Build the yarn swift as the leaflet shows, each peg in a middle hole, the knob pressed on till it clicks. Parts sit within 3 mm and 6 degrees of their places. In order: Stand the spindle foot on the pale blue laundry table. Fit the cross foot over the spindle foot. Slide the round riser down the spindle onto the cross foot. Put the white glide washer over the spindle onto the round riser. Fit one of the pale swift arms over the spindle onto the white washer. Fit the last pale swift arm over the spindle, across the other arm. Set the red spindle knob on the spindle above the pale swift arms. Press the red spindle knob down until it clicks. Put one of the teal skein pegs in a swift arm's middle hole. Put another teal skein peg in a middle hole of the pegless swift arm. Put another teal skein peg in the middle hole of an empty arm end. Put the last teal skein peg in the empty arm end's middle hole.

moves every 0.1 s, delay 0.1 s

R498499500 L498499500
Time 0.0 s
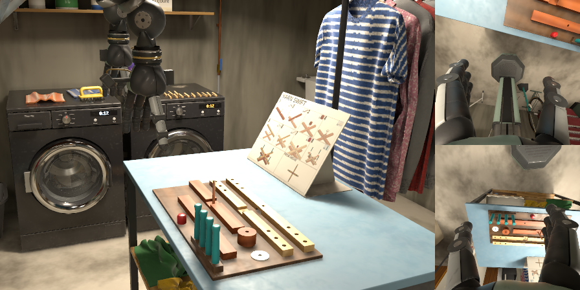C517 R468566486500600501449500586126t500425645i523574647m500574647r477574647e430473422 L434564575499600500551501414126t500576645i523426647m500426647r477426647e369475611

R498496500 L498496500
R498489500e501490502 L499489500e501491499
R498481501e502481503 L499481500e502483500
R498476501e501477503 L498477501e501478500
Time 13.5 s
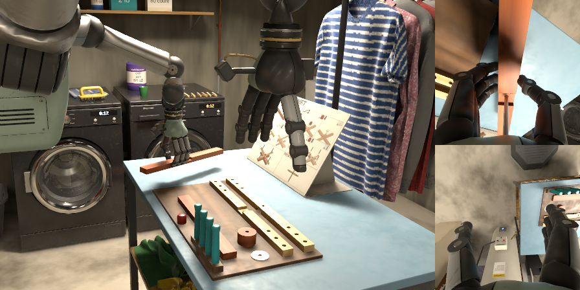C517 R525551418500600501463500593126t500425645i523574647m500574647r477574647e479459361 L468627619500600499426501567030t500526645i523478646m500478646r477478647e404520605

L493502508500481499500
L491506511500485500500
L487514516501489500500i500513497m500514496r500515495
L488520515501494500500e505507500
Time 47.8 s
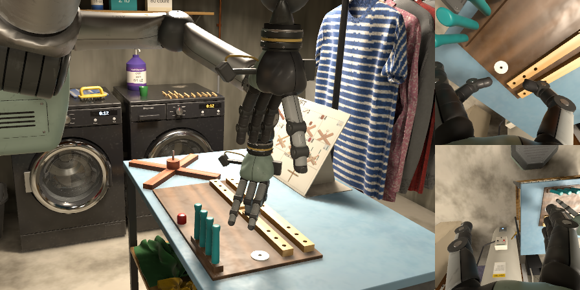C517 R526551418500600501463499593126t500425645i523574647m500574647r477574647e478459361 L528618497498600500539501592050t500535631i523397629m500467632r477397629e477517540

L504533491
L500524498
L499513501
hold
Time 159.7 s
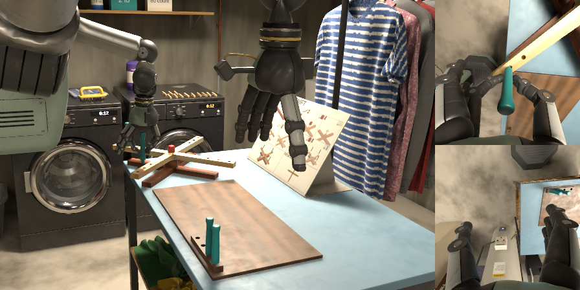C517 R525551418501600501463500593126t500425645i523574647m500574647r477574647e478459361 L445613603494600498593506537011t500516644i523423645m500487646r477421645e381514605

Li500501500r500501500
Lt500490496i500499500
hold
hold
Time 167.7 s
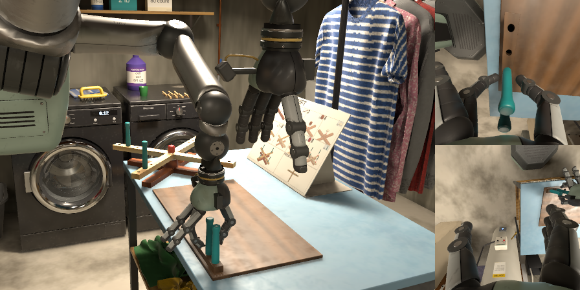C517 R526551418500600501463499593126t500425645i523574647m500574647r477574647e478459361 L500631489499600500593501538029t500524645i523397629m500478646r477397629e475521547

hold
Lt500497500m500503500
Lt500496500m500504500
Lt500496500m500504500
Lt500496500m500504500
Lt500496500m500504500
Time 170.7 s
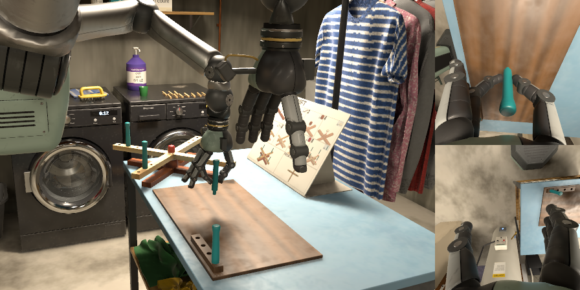C517 R526551418500600501463499593126t500425645i523574647m500574647r477574647e478459361 L503618558497600499593503537013t500516645i523417643m500486646r477421645e449507585

L499495552501500501500e489505509
L499495552
L499496552
L500495551500500500500e495509504
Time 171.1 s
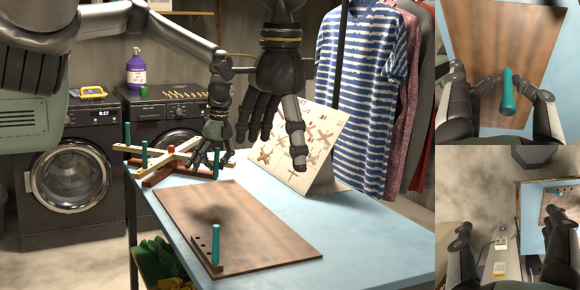C517 R525551418501600501463499593126t500425645i523574647m500574647r477574647e478459361 L504616582496600500593504537013t500516645i523417643m500486646r477422645e443508589

L500495551
L499496551500500501500
L500495551
L500495551
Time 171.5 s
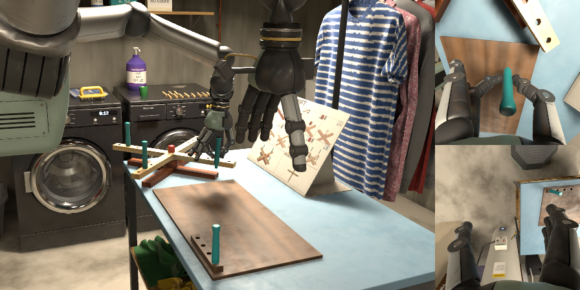C517 R525551418501600501463499593126t500425645i523574647m500574647r477574647e478459361 L505615604495600499593505537013t500516645i523417643m500486646r477422645e442510590

L499496549
L499496542t500487495m500519492r500501500e528523479
Re503498502 L499497531e529527477
L499498519e522522480
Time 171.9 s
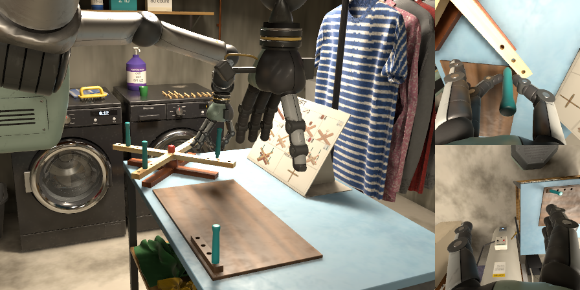C517 R526550418501600501463500593126t500425645i523574647m500574647r477574647e478458361 L506613624495600498593505537013t500516645i523417643m500486646r477422645e450516584

L499498507501500500500t500485493m500523489e512512489
Lt500489495m500518492e505503496
L497499499e503503498
Le503502498
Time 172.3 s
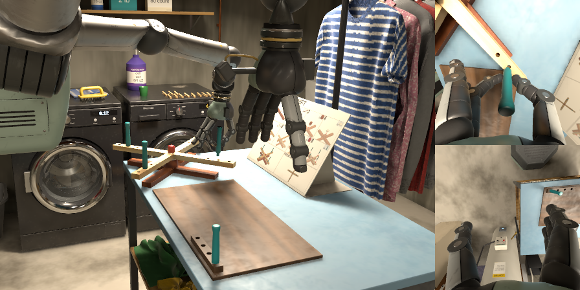C517 R525551418500600501463499593126t500425645i523574647m500574647r477574647e478459360 L507613628495600499593505537012t500516644i523417643m500486646r477423645e455522579

hold
hold
hold
hold
L497498497
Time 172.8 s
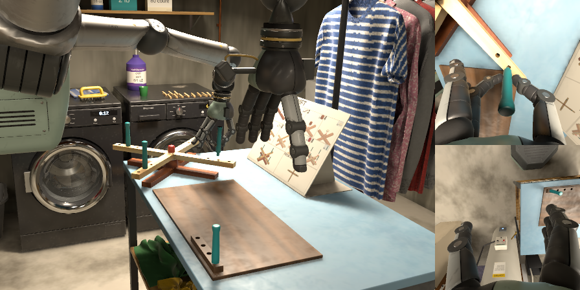C517 R526551418500600501463499593126t500425645i523574647m500574647r477574647e478459361 L507613628495600499593505537013t500516644i523417643m500486646r477423645e455522579

L497498496
hold
L497499498
hold
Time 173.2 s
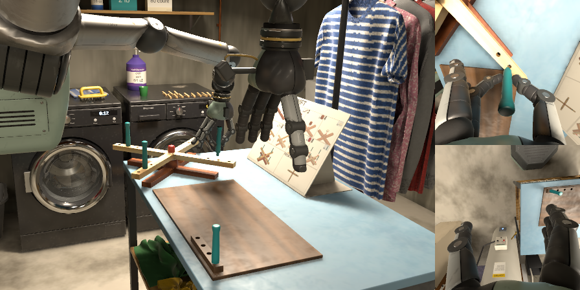C517 R525551418500600501463499593126t500425645i523574647m500574647r477574647e478459360 L506613628495600499593505537013t500516644i523417643m500486646r477423645e454521580

hold
L498501498500500499500
L499502499501500497500
L499503499501500496500
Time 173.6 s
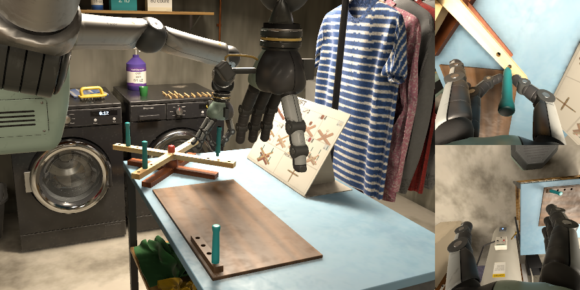C517 R526551418500600501463499593126t500425645i523574647m500574647r477574647e478459361 L506613628495600499593505537013t500516644i523417643m500486646r477423645e453520581

L498504499
L498506499
L499507499
L499507498
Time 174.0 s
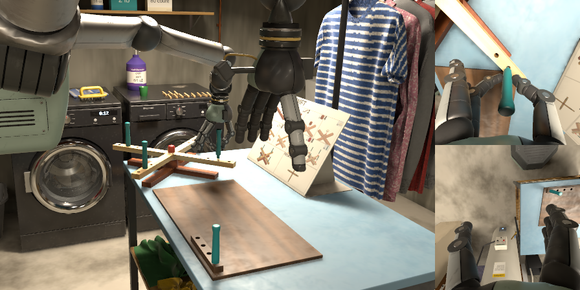C517 R525551418501600501463500593126t500425645i523574647m500574647r477574647e478459360 L507616628499600500593501537013t500516644i523417643m500486646r477423645e450520584

L498506498501500500500
L498506499
L498506499
L498504499
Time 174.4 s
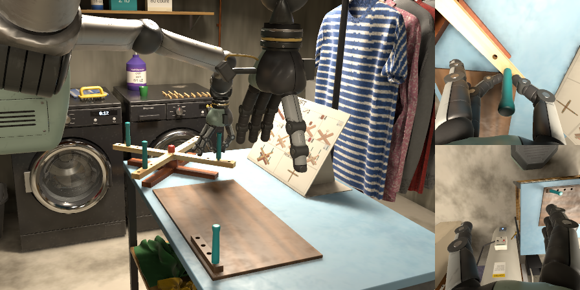C517 R525551418500600501463499593126t500425645i523574647m500574647r477574647e478459360 L507619628498600501593501537013t500516644i523417643m500486646r477423645e451523583

L498501499
hold
hold
Lt500490496i500495497m500517493
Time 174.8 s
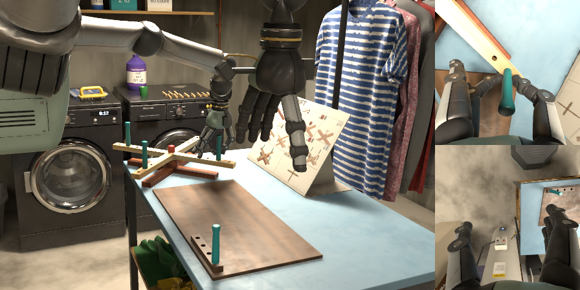C517 R526551418500600501463499593126t500425645i523574647m500574647r477574647e478459361 L507620628498600501593501537013t500516644i523417643m500486646r477423645e451523583

Lt500495498i500497499m500508497
Lt500501500i500500501m500501500
Lm500499500
hold
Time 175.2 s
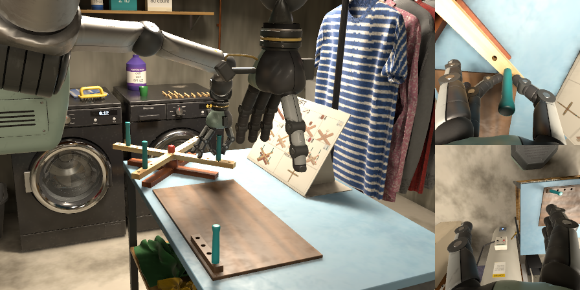C517 R525551418500600501463499593126t500425645i523574647m500574647r477574647e478459361 L507620628498600501593501537015t500517645i523415643m500485647r477423645e451523583

Lt500501500m500499500
Lt500502500i500497498m500498500r500497499
Lt500506500i500494496m500494500r500493497
Lt500506500i500490493r500486492
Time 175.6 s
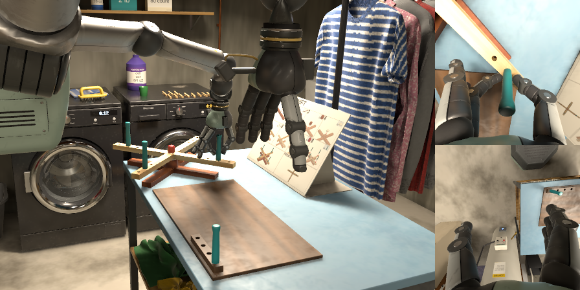C517 R525551418500600501463499593126t500425645i523574647m500574647r477574647e478459361 L507620628498600501593501537018t500518645i523417644m500483647r477421645e451523583

Li500485490m500496500r500484490
Lt500502500i500487491r500487491
L498492498r500488491
L498482498i500490492
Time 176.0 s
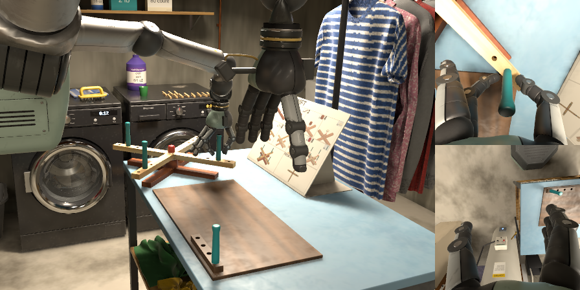C517 R525551418500600501463499593126t500425645i523574647m500574647r477574647e478459361 L507620628498600501593501537028t500523645i523406637m500478647r477406635e451523583

L499468498
L498457496i500496496r500497498
L498454486i500497497r500497498
L498458473500499500500
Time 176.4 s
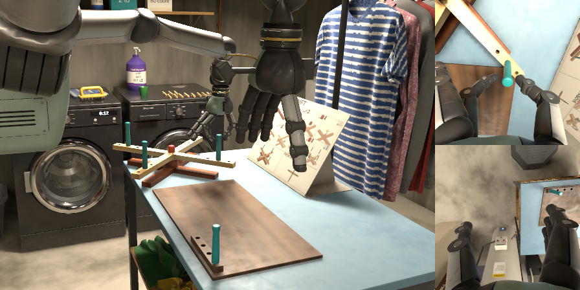C517 R525551418500600501463499593126t500425645i523574647m500574647r477574647e478459360 L507605627499600501593501537028t500523645i523399631m500478647r477399630e448514586

L498469461499498500500
L499482453499497500500e486483506
L500492449500497501500e492486502
L500499447500497501500e495493501
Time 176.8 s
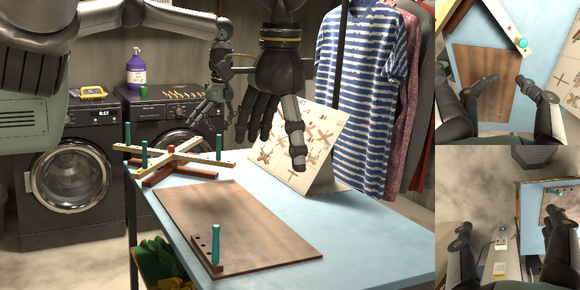C517 R525551418500600501463499593126t500425645i523574647m500574647r477574647e478459361 L506594609499600501591501540028t500523645i523397629m500478647r477397629e438503592

L501502447499497500500e499494499
L500504447499498500500e504494496
L500504448499498500500e508497495
L500504448499497500500e509501495
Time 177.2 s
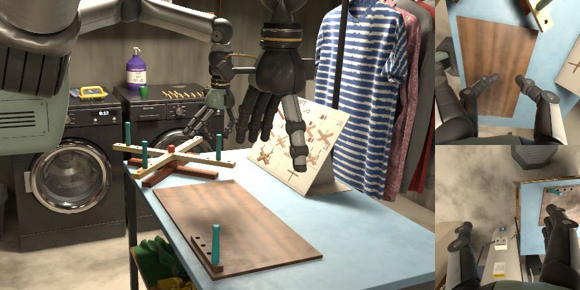C517 R526551418500600501463499593126t500425645i523574647m500574647r477574647e478459361 L506596586499600501590501544028t500523645i523397629m500478647r477397629e437500592

L500504448499497500500e512501493
L500504448500498500500e515503491
L500504447500498500500e519498487
L500505448500497500500e521495484
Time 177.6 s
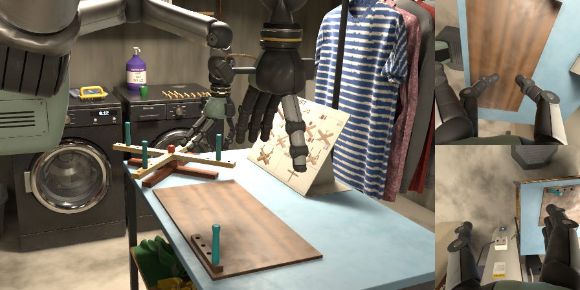C517 R525551418500600501463499593126t500425645i523574647m500574647r477574647e478459361 L506598563499600501588501548028t500523645i523397629m500478647r477397629e441500589

L500504448e521496483
L499504447499498500500
L499504448499497500500
L500504448499497500500
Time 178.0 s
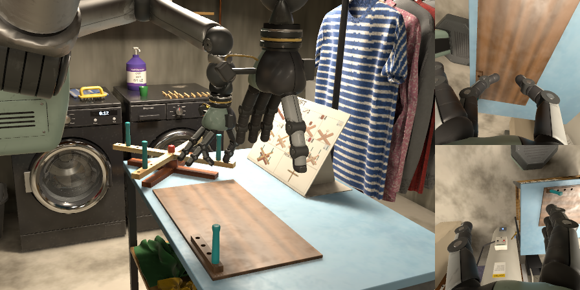C517 R525551418500600501463499593126t500425645i523574647m500574647r477574647e478459361 L505600540499600501586501551028t500523645i523397629m500478647r477397629e450499581

L500504449500498500500
L499504448500498500500
L499503447499497499500e524502470
L499504448499497499500e523493465
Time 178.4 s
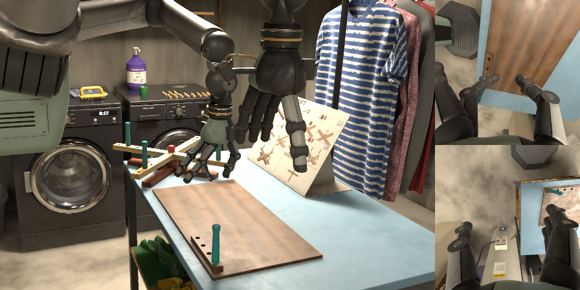C517 R526551418500600501463499593126t500425645i523574647m500574647r477574647e478459361 L505602517499600501584501555028t500523645i523397629m500478647r477397629e461501570

L500504449500498500500e523495461
L500505449500497500500e522504461
L499508450499497500500e519510464
L499511452499497499500
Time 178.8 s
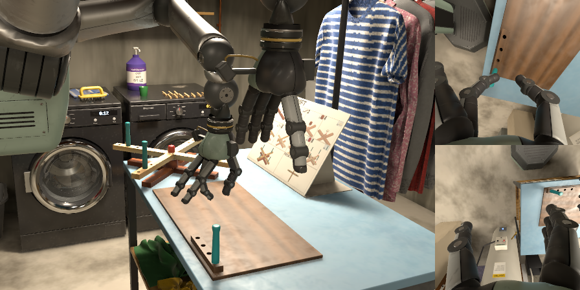C517 R526551418500600501463499593126t500425645i523574647m500574647r477574647e478459361 L504604494499600501581500559028t500523645i523397629m500478647r477397629e471501553

L499513462
L499514476
L499510489
L498504497
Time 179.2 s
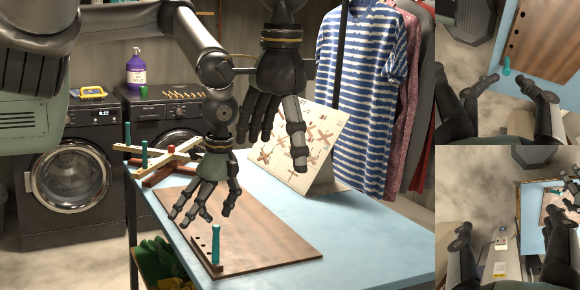C517 R526551418500600501463499593126t500425645i523574647m500574647r477574647e478459361 L504610479499600501580500560028t500523645i523397629m500478647r477397629e476506540

hold
L499499501500500500500
hold
hold
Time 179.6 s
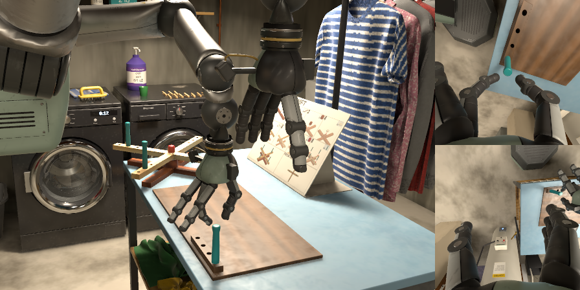C517 R526551418500600501463499593126t500425645i523574647m500574647r477574647e478459361 L504611479499600500580500560028t500523645i523397629m500478647r477397629e476507539

L498505501
L496513502
L496521502499500500500
L498527501
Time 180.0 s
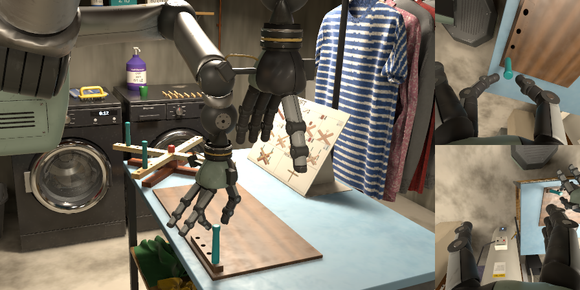C517 R526551418500600501463499593126t500425645i523574647m500574647r477574647e478459361 L503615479499600500580500560028t500523645i523397629m500478647r477397629e477509539

L499529501500500500500
L498528500
L499522500
L499514501
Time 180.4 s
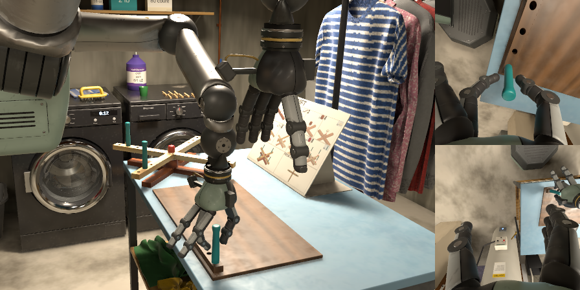C517 R526551418500600501463499593126t500425645i523574647m500574647r477574647e478459361 L503628479499600500580501560028t500523645i523397629m500478647r477397629e478517537

L498507501
hold
hold
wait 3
L500500502
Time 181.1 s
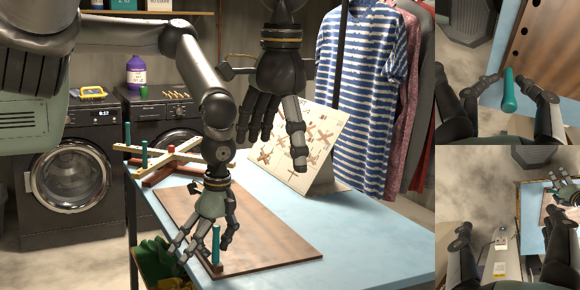C517 R526551418500600501463499593126t500425645i523574647m500574647r477574647e478459361 L503630479499600500580501560028t500523645i523397629m500478647r477397629e478520537

hold
L499499502
hold
hold
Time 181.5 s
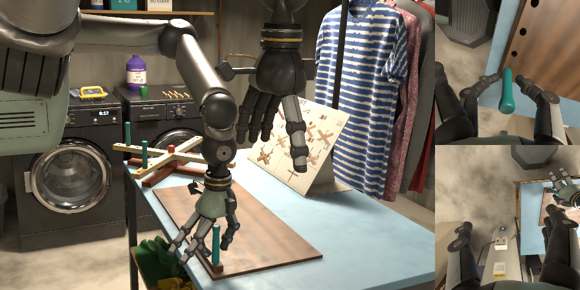C517 R526551418500600501463499593126t500425645i523574647m500574647r477574647e478459361 L504631480499600500580501560028t500523645i523397629m500478647r477397629e478520537

hold
Lt500497500m500504500
Lt500496500m500505500
Lt500496500m500505500
Lt500496500m500506500
Lt500496500m500506500
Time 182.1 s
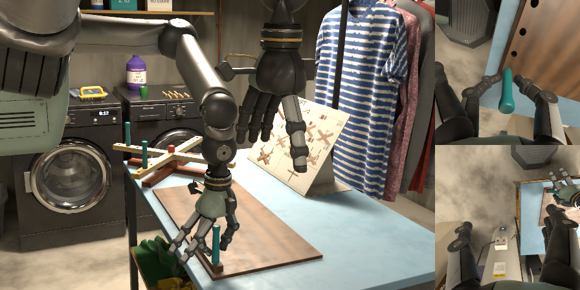C517 R526551418500600501463499593126t500425645i523574647m500574647r477574647e478459361 L504631480499600500580501560020t500520645i523397629m500483647r477397629e477520537

Lt500496500m500506500
Lt500498500m500501499
Lt500492497i500502502m500514494r500502501
Lt500483492i500506505m500527485r500504504
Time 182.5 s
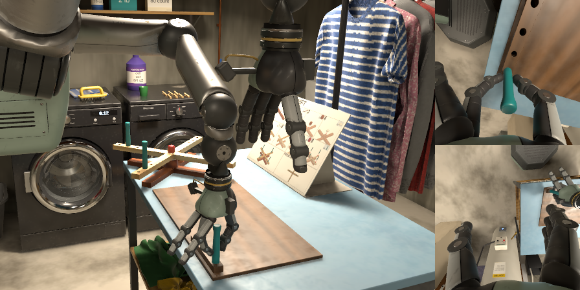C517 R526551418500600501463499593126t500425645i523574647m500574647r477574647e478459361 L504630480499600500580501560015t500518645i523397629m500485647r477397629e477520537

Lt500475487m500537477r500506505
L499496500t500476488i500506505r500506505
L499487500i500506505r500506505
L499480501i500506505r500506505e500485502
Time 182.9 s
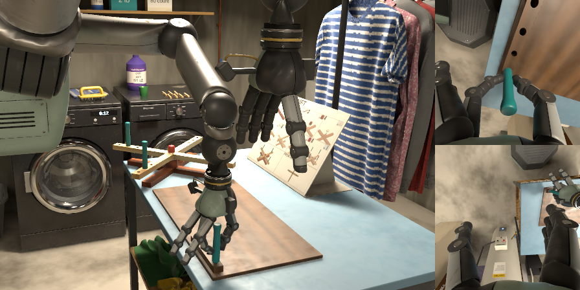C517 R526551418500600501463499593126t500425645i523574647m500574647r477574647e478459361 L504629480499600500580501560011t500516644i523403634m500488646r477403634e478520537

L499477501i500507505r500507505
L498481500i500507504
L498490500
Li500505503r500504502
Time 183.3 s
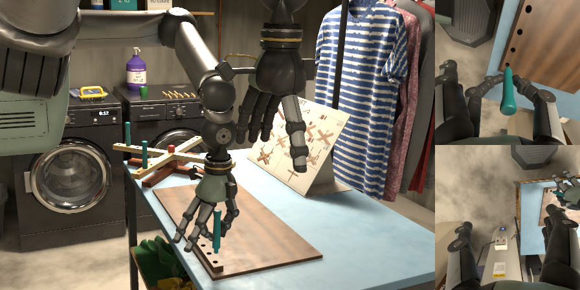C517 R525551418500600501463499593126t500425645i523574647m500574647r477574647e478459361 L504621480499600500580501560011t500516644i523412640m500488646r477411640e477514538

Li500507504r500504502
L499499501i500507504r500505503
Li500504502r500505503 B500502500
Li500502501r500505502 B500510500
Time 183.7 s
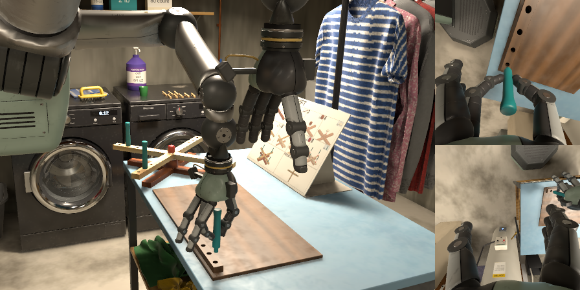C517 R526551418500600501463499593126t500425645i523574647m500574647r477574647e478459361 L504621480499600500580501560011t500516644i523418644m500488646r477415642e477513539

B500521501
Li500502501 B500533501
Lr500503501 B500543501
B500552502
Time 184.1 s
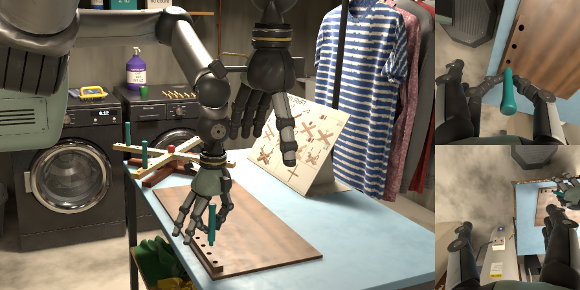C517 R522551427500600501463499593126t500425645i523574647m500574647r477574647e475459369 L500621489499600500580501560011t500516644i523420644m500488646r477420644e474513547

B500559502
L499499499 B500563502
B500563502
B500563502
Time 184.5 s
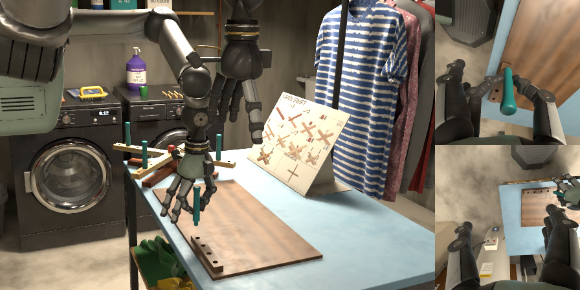C517 R512551454500600501462499593126t500425645i523574647m500574647r477574647e466459393 L490621515499600500579501561011t500516644i523421645m500488646r477422645e464513571

B500560502
B500556502
B500550501
B500540501
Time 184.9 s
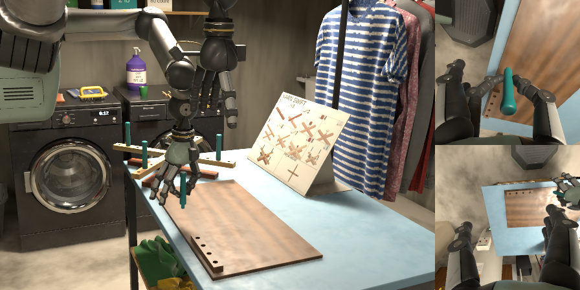C517 R503551478500600501462500592126t500425645i523574647m500574647r477574647e457459418 L480621540499600500579501561011t500516644i523421645m500488646r477422645e454513595

B500529501
B500518501
hold
hold
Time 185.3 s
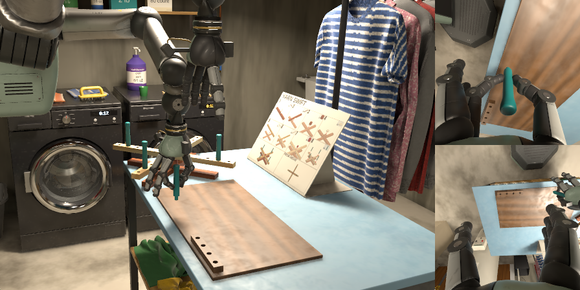C517 R498551490501600500462500592126t500425645i523574647m500574647r477574647e452459431 L475621551499600499579501561011t500516644i523421645m500488646r477422645e448513608

hold
hold
hold
hold
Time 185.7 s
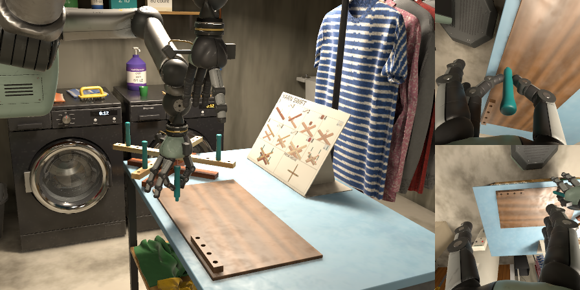C517 R499551488500600501462499592126t500425645i523574647m500574647r477574647e452459430 L476621549499600500579501561011t500516644i523421645m500488646r477422645e448513608

hold
hold
hold
hold
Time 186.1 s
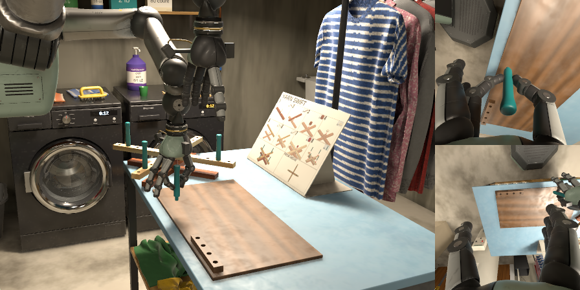C517 R499551489500600501462499592126t500425645i523574647m500574647r477574647e452459431 L476621550499600500579501561011t500516644i523421645m500488646r477422645e448513608

L499498512
L499496525
L499495539
L499495549
